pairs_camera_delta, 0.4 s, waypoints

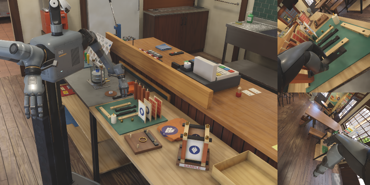R -405 63 1187, -2 90 44, 17 44 -88, 96, tips 17 -13 122, 29 106 123, 6 107 125, -18 107 121. L -130 22 2358, -2 89 45, -46 -41 79, 20, tips 17 -28 124, 25 -65 125, 6 -63 124, -13 -41 58. Base. Camera 1149, 2 -89 -45

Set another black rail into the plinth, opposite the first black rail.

R: position x=+0 y=+0 z=+0 | L: position x=+26 y=-52 z=-78 rotation rx=-0.7 ry=+7.4 rz=+4.1 grip=-14 thumb thumb_x=+1 thumb_y=-11 thumb_z=-3 index index_x=+0 index_y=+5 index_z=-1 middle middle_x=+0 middle_y=+6 middle_z=-2 ring ring_x=+0 ring_y=+0 ring_z=+0 | base forward=+0 left=+0 turn_left=+0.0
